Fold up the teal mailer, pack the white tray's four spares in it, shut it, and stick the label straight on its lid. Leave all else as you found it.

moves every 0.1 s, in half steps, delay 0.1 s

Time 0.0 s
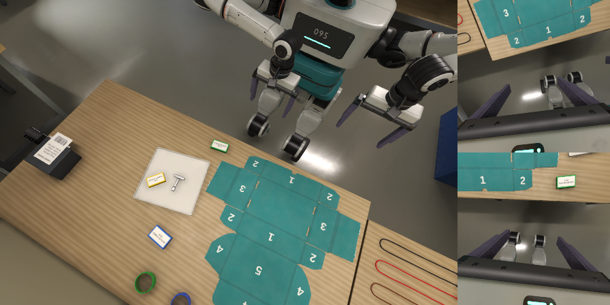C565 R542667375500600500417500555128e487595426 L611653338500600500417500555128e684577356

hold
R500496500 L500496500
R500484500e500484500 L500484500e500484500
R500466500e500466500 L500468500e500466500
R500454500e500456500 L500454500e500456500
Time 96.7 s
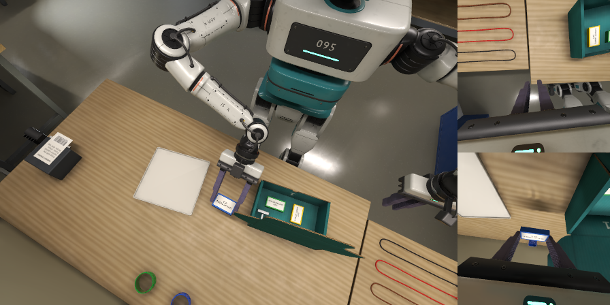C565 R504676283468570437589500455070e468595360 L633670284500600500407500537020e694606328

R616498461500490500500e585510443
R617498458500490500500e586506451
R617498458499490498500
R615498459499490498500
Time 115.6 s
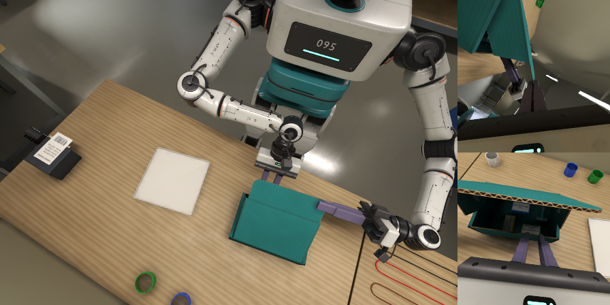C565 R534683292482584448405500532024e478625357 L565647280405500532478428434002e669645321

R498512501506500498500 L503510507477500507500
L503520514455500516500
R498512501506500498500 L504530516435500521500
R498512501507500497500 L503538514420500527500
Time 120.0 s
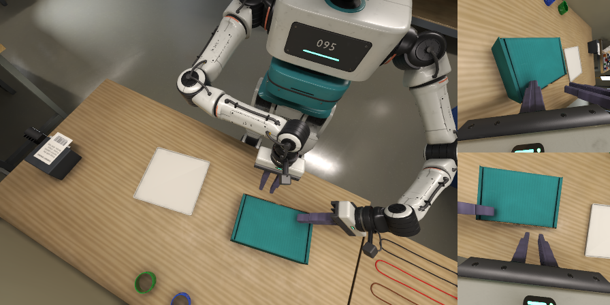C565 R536676298493598480405500532024e480619354 L562681275433574511432434532000e664640315

L500474500
L500488500
hold
hold
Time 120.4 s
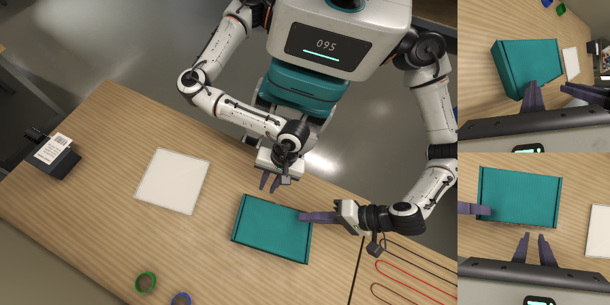C565 R536676298493598480405500532024e480619354 L562677275434574511432434533000e665639314

E498500
E481500
E453500
E423500
E407500
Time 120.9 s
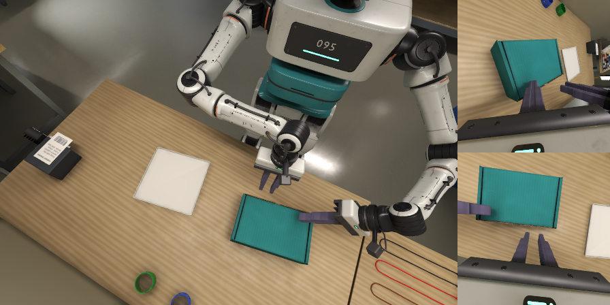C565 R536676298493598480405500532024e480619354 L562677275433574511432434533000e665639314

E412500
E437500
hold
hold
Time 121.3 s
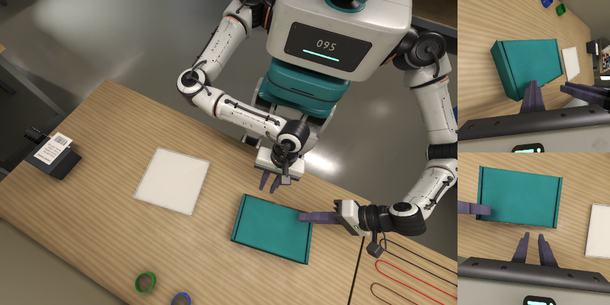C565 R536676298493598480405500532024e480619354 L562677275433574511432434533000e665639314

hold
hold
hold
hold
R448504519504480519500e477478509 L506478484491494471513
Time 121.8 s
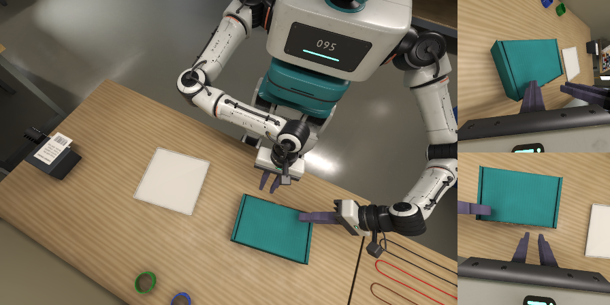C565 R536676298493598480405500532024e480619354 L562677275433574511432434533000e665639314

R394506536512460539500 L516456466481488442527
R373506542515454544500 L518444457477486431500
R374506540514454546500 L518448460479486435500
R377504540515454547500 L514464475487490460500
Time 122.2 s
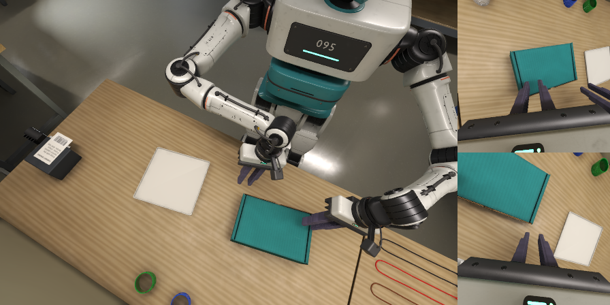C565 R514677305472595483404472503024e472614358 L565668268468595496410471532027e654628304

R377502540515454547500e456472536 L506486492496496486500
R378502538515454547500e453472544
R378502536515454547500e453476549
R379502534515454544500e455478556
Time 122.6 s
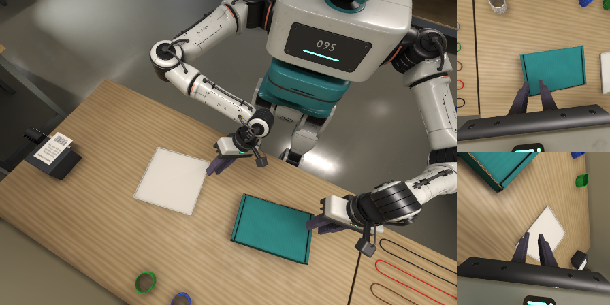C565 R487678313447582478425443467024e462608366 L567665266480598492406483530027e646622300

R382502534515454544503e455478562
R382502534514454546500e457480569
R382500534515454547500e457480579
R386500532519454545500e458496596
